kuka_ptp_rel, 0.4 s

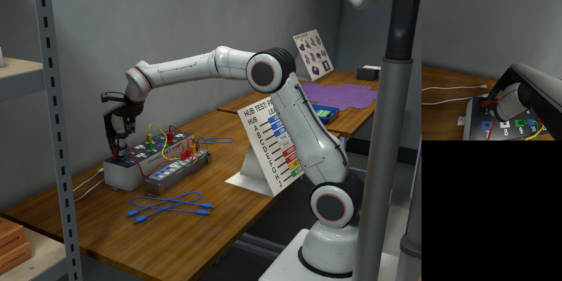R joints -2 27 78 -26 48 21, 794 14 985, 0 12 -99, 92 -39 -4, 0, tips 13 46 176, 25 69 174, 9 64 89, -15 61 79, -31 60 72. Torso joints 434. Base. Camera -224 1035 1560, 50 -79 -36, -84 -54 1

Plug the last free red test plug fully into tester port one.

PTP_REL {A1 -0.08, A2 -0.05, A3 0.56, A4 -0.26, A5 -0.78, A6 0.63}
SET_thumb({thumb_x -4.0, thumb_y 2.1, thumb_z -2.4})
SET_index({index_x -1.0, index_y 4.6, index_z 2.6})
